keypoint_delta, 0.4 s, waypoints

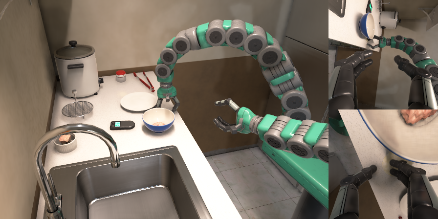R 25 699 1085, 8 100 1, -99 8 -11, 28, tips 0 -23 145, 12 22 147, -12 22 147. L 207 520 807, -64 17 74, -12 -98 13, 48, tips 0 33 146, 12 -32 147, -12 -32 147. Camera 718, 0 53 85, 100 -1 0

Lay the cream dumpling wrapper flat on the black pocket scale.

R583500517490503509484498491i500501500m500500501 L500500500499495500501504499t500500500i500500500m500500500
